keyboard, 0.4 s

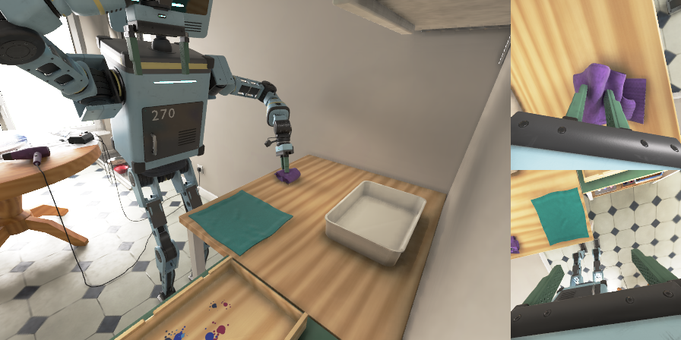R -221 18 613, 0 100 0, -67 0 -74, 110. L 156 463 1028, 11 91 -40, -20 42 89, 28. Base. Camera 510, 1 41 91, 100 -2 0

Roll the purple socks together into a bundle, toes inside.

L> d14 r39 s7 i14 q11 j9 z12
